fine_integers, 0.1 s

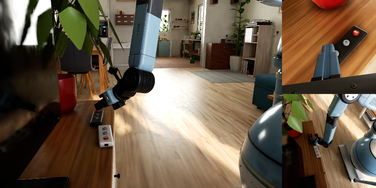R 281 717 76, 53 65 -54, 77 -63 0, 0. Camera -572 635 337, 97 -9 -24, -10 -100 0
28124,71656,7610,-22088,-10491,-12108,0

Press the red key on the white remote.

22491,70566,7895,-21397,-11330,-11726,121
